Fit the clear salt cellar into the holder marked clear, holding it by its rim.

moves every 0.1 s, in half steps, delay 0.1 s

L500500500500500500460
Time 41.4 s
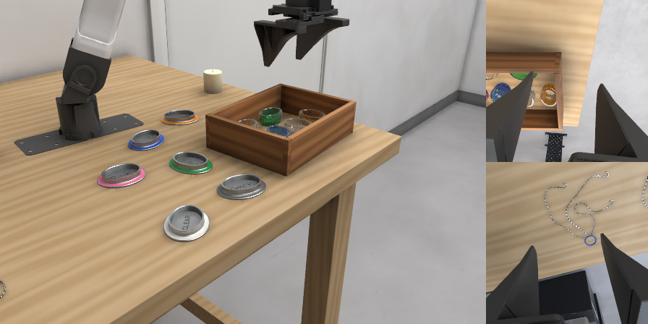C526 R373554275499600503577499564074 L518556462501600501577499564075

L500500492499494496460
L496500481500484492460
L491502472500472488472
L488498467501466484500
L488496465501462482500
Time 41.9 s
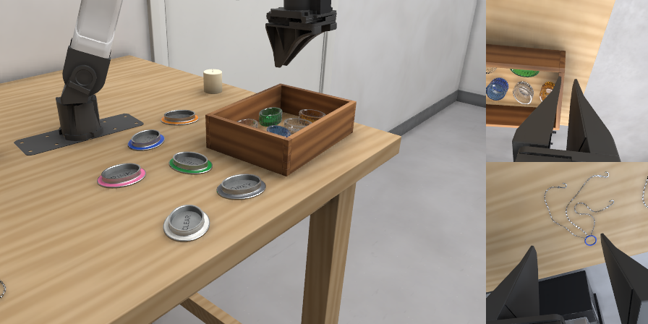C526 R373554275499600503577499564074 L517557459506600502566495575015

L488498467501460482500
L488500467501460482500
L488502469501460482500
L488500469501460482500
L488500469501460482500
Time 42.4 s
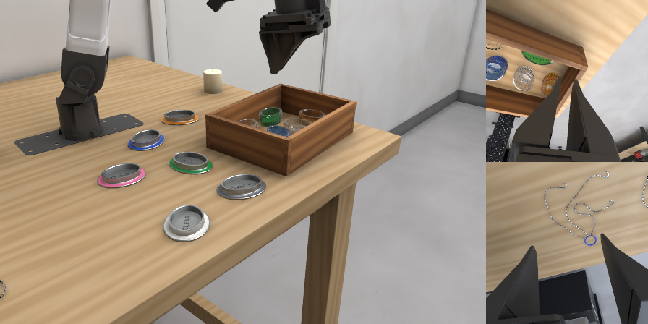C526 R373554275499600503577499564074 L514558452516599506541488591015

L490502469501460482500
L489502471501460482500
L489502471501460482500
L487502471501460482500
L489502471501460482500
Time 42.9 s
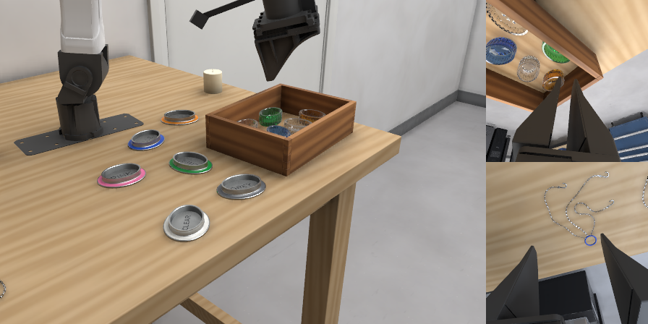C526 R373554275499600503577499564074 L511559444526595514504484599015

L489502471501460482500
L489502471499460482500
L487504471499460482500
L489504473499460482500
L489504473501460482500
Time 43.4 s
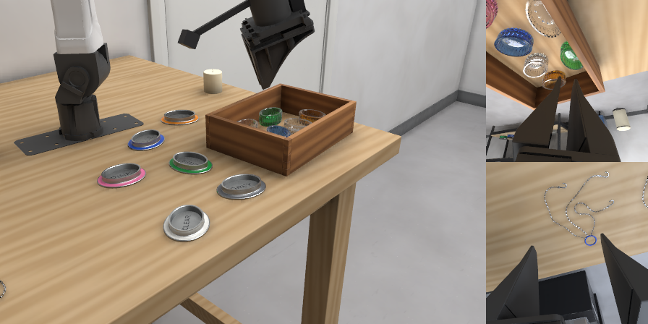C526 R373554275499600503577499564074 L509560438532592524471486595015

L491504474501462482500
L490506476501462482500
L488506477501462482500
L486508479501460484500
L486510479501462484500
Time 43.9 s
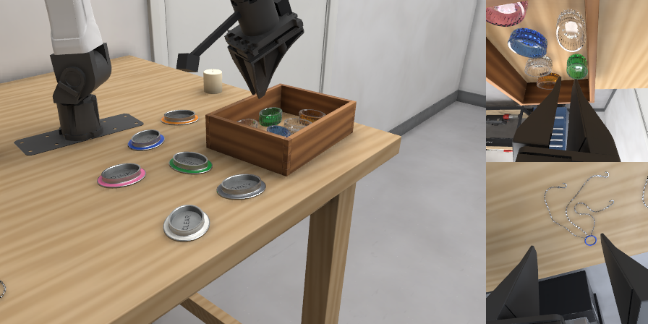C526 R373554275499600503577499564074 L507562432534587535441491580015

L487514481501462484500
L489518484503464486500
L492520488502466488500
L495520495502476492500
hold
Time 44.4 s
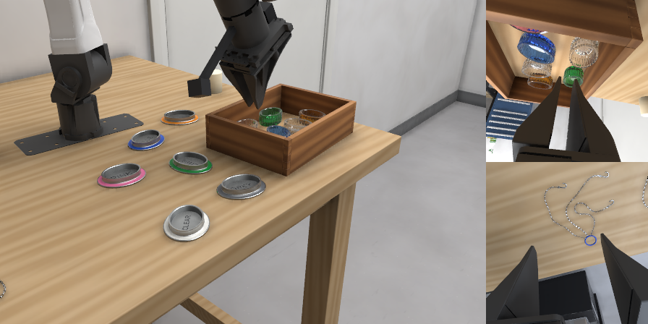C526 R373554275499600503577499564074 L506565428533584543421500561015

hold
hold
L496518499504500503500
L496528499503500505500
L496536499503500505500
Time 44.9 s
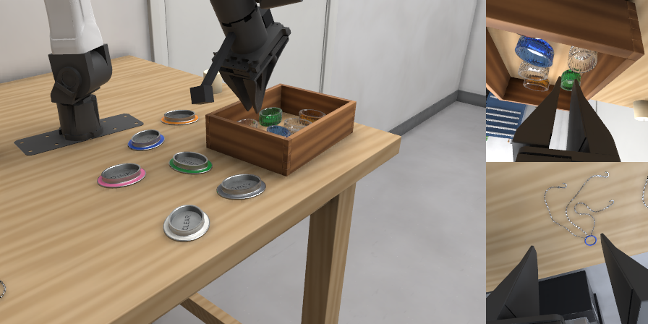C526 R373554275499600503577499564074 L505568428532584544420498560015

L498534500503498505500
L500530502
L501526506
L498524508
L498524508502500502500
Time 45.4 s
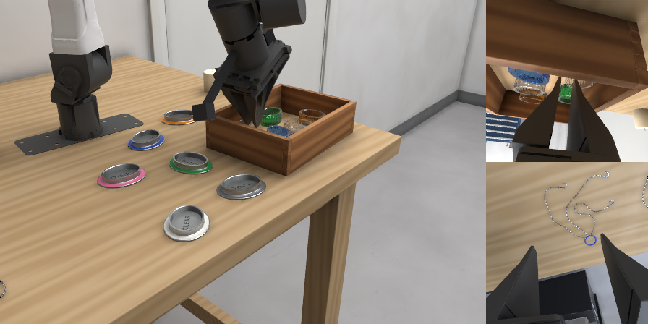C526 R373554275499600503577499564074 L505573428530584545420497560015

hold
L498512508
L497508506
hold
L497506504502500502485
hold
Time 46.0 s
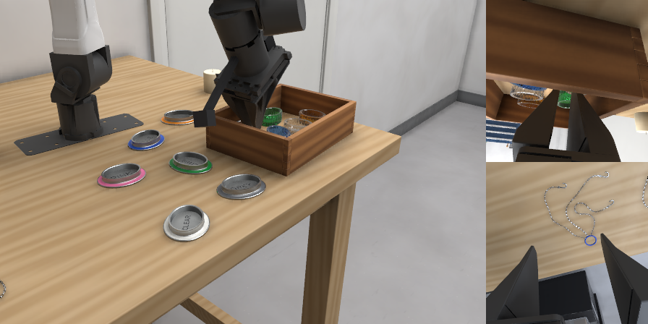C526 R373554275499600503577499564074 L505575429530584545420497560014

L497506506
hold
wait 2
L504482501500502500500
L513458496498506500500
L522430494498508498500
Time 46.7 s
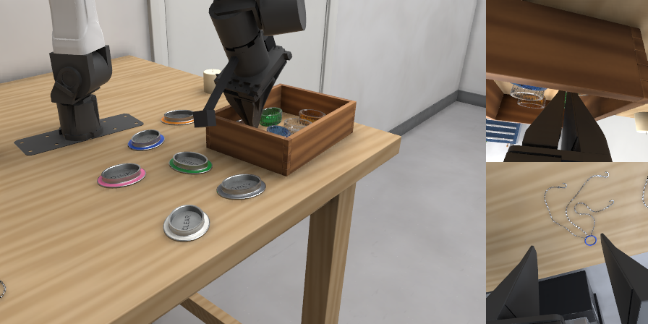C526 R373554275499600503577499564074 L506574429530584545420496560003

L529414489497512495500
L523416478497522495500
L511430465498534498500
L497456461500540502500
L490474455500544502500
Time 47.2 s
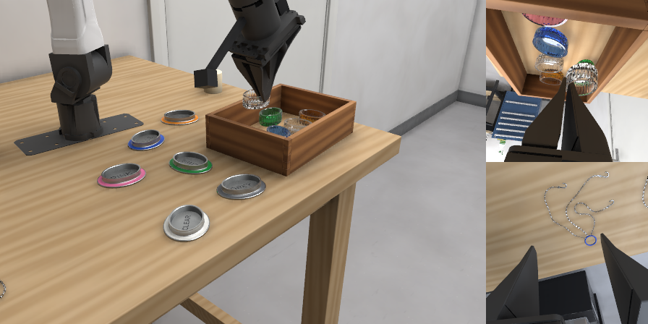C526 R373554275499600503577499564074 L509559425537584539432496573003

L488484457498544502500
L486486457498544500500
L483492460498544500500
L479498459498544502500
L479500459498544502500
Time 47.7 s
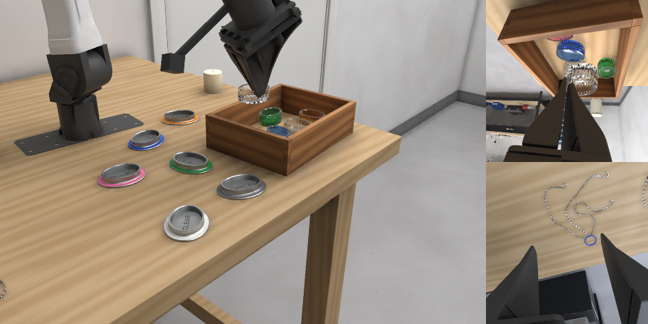C526 R373554275499600503577499564074 L506556415546585524460495592003

L480500457500544500500
L480500457498544500500
L480500457498544500500
L479500459498544500500
L478500457498544500500
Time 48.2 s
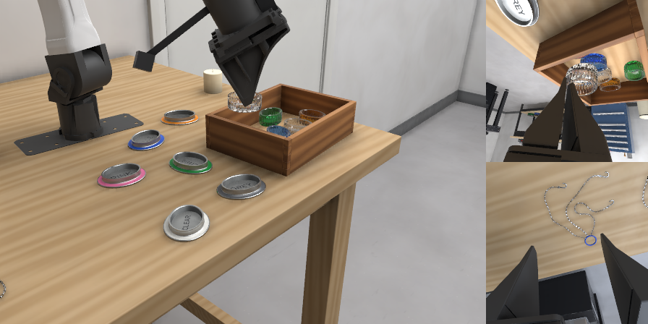C526 R373554275499600503577499564074 L502557406550587507494495600003

L477502459498544500500
L477502459500544500500
L479500459500546500500
L480500457498546500500
L479504459498544500500
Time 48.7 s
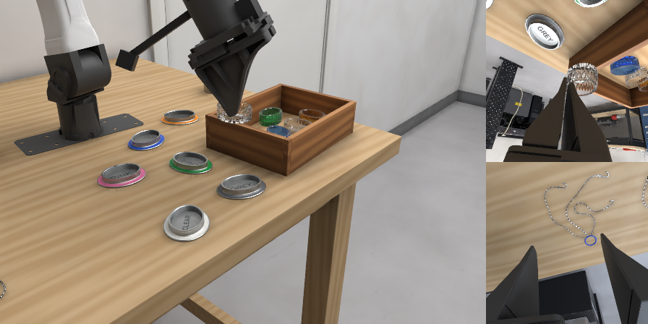C526 R373554275499600503577499564074 L497558397548587490528495596003

L477508459500544502500
L478508457500544502500
L478510455502544502500
L480508455500544502500
L482504454500544502500
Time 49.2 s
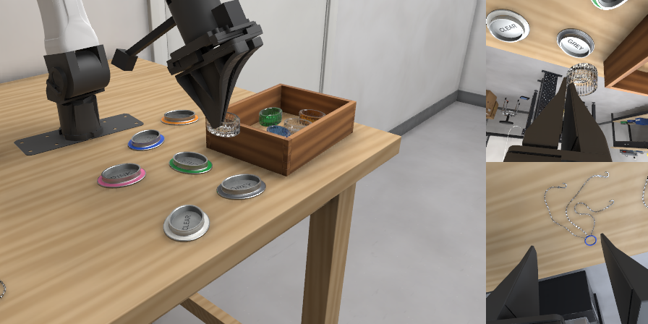C526 R373554275499600503577499564074 L492559388540588475559496581003

L486500455498544500500
L487500453496546499500
L487500451496546499500
L485500450496544497500
L485502452496544497500
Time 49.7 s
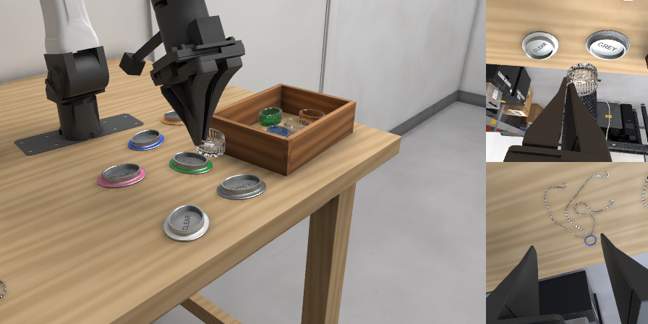C526 R373554275499600503577499564074 L487561379527589464583498555003

L484504454498544500500
L484508456498546500500
L484510456498546500500
L483516460498546502500
L485522462498544502500
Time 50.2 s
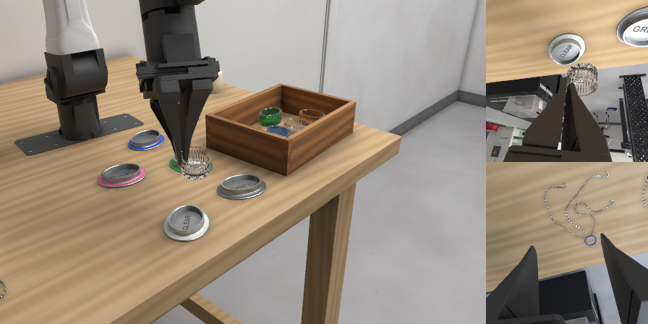C526 R373554275499600503577499564074 L482564372512590457597498523003

L484534475500538502500
L487538483500530502500
L489530492500518502500
hold
hold
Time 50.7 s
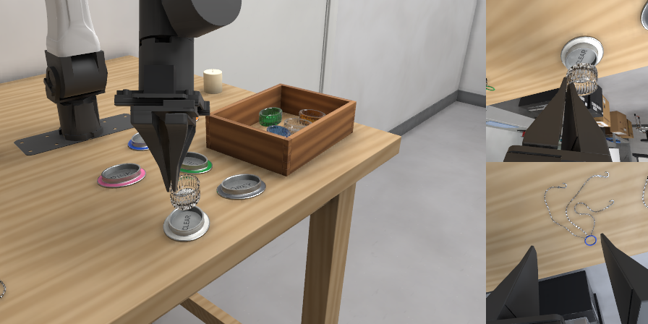C526 R373554275499600503577499564074 L480570368501590456600500501003

hold
L495518495500498502500
L496526491497494504500
L496528491497492504500
L497526493
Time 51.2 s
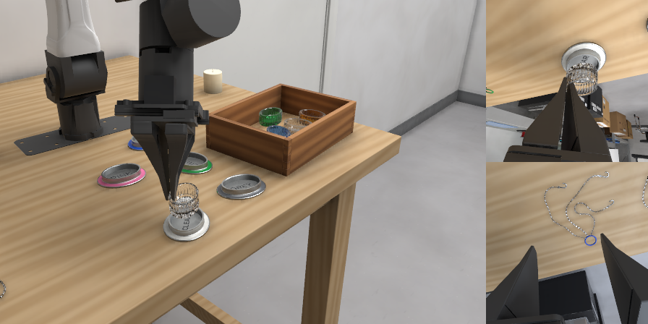C526 R373554275499600503577499564074 L480573367501589455600501504003

L497522493
L497524495
L496524497
L496522499
L496516499
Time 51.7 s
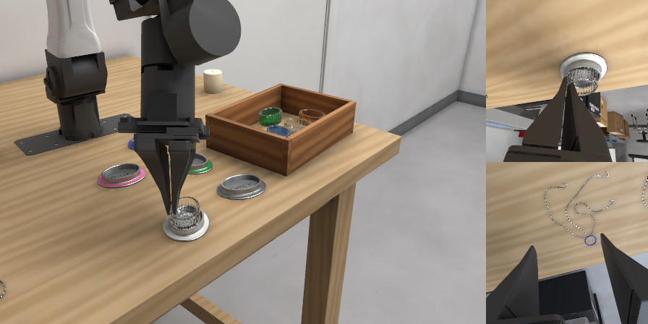C526 R373554275499600503577499564074 L480576366502589455600500505003

hold
hold
L491514504504500503514
hold
hold
L495516505
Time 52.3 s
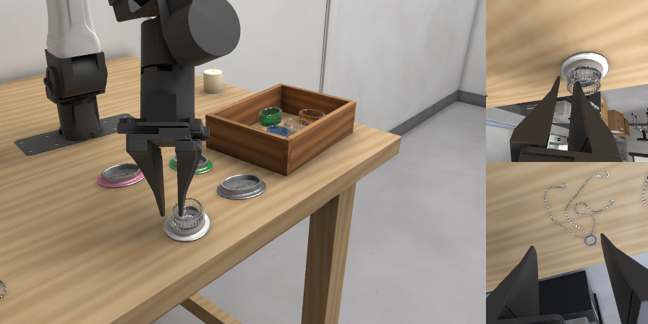C526 R373554275499600503577499564074 L480576366502589454600500505017

L499500504502500502500
L505470505498500500500
L506436503496500497500
L510404500
L511398498
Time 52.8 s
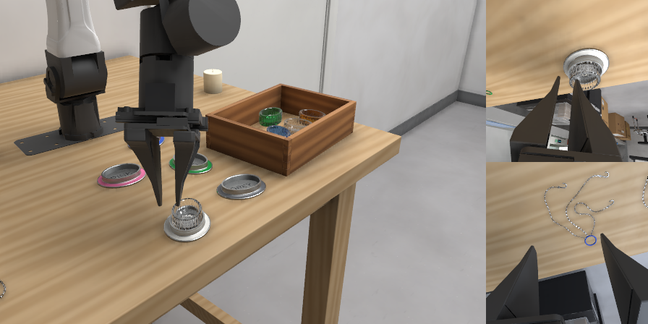C526 R373554275499600503577499564074 L480572367501589455600501505017

L508414502
L503442505
hold
L500482500
hold
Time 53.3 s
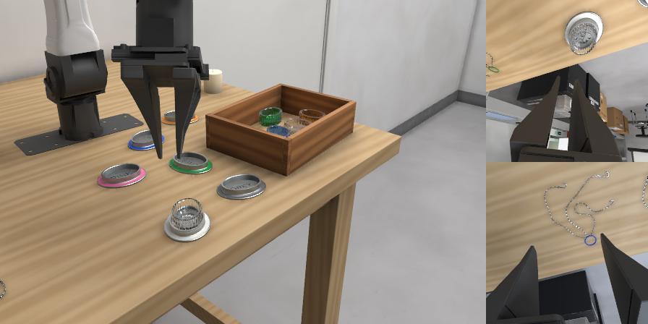C526 R373554275499600503577499564074 L481559368502589454600500505017

hold
hold
hold
hold
hold
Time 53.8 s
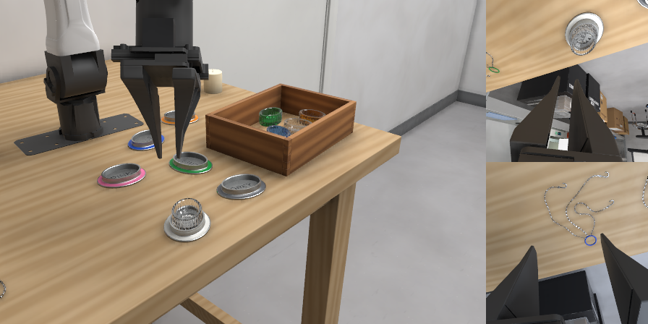C526 R373554275499600503577499564074 L481559368502589454600500505017

hold
hold
hold
hold
hold
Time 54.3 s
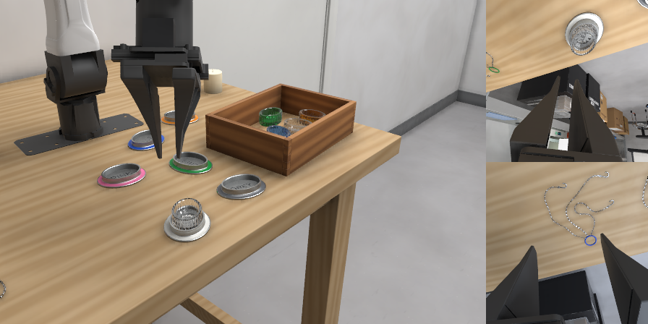C526 R373554275499600503577499564074 L481559368502589454600500505017

done
